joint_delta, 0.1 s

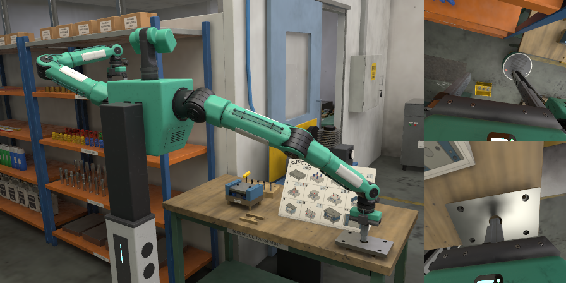R joints 31 68 -68 39 -74 54 -37, 386 -820 46, 0 0 -100, -3 -100 0, 0. L joints 41 122 -18 120 125 -100 17, 301 502 643, 0 0 -100, 0 -100 0, 110. Torso joints 867. Base. Camera -1069 -1122 773, 79 57 -22, 58 -82 -4

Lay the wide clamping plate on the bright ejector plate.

R498481503471504498484500 B500500500
